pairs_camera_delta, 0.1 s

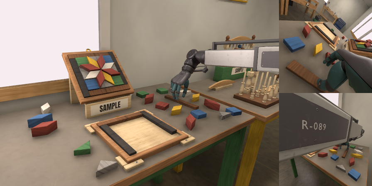R 218 17 1132, -5 94 33, -74 18 -64, 51, tips 15 15 122, 24 80 123, 7 81 123, -8 32 78, -18 33 70. Base. Camera 1281, 5 -94 -34

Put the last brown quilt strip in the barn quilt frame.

position x=+12 y=-1 z=+22 rotation rx=+0.5 ry=-0.3 rz=-0.7 grip=+1 thumb thumb_x=+0 thumb_y=+0 thumb_z=+0 index index_x=+0 index_y=+0 index_z=+0 middle middle_x=+0 middle_y=+0 middle_z=+0 ring ring_x=+0 ring_y=+0 ring_z=+0 little little_x=+0 little_y=+0 little_z=+1 | base forward=+0 left=+0 turn_left=+0.0
